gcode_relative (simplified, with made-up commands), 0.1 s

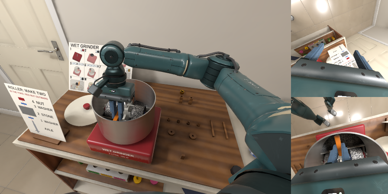R 431 -97 1063, -16 13 -98, 64 77 0, 13. L 408 342 1216, 43 11 -90, 85 30 44, 96. Base. Camera 104 -38 1428, 67 -34 -66, -46 -89 0

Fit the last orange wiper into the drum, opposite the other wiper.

T1 G91 G1 X0.8 Y-0.4 Z-1.3 A0.0 B0.0 C0.0 S0.0
